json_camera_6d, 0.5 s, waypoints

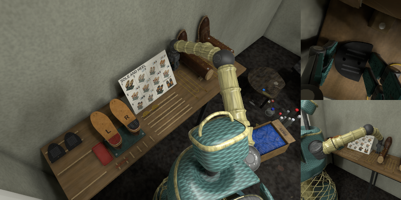R 188 -286 1696, 2 53 84, 73 57 -37, 58. Base. Camera 1299, -3 -54 -84
{"arm": {"position": [0.188, -0.286, 1.696], "rotation": [0.679, -0.627, 0.382, 0.734, 0.567, -0.375], "gripper": 0.058}, "base": [0.000, 0.000, 0.000]}

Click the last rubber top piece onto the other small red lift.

{"arm": {"position": [0.188, -0.285, 1.697], "rotation": [0.679, -0.627, 0.382, 0.734, 0.568, -0.374], "gripper": 0.043}, "base": [0.000, 0.000, 0.000]}
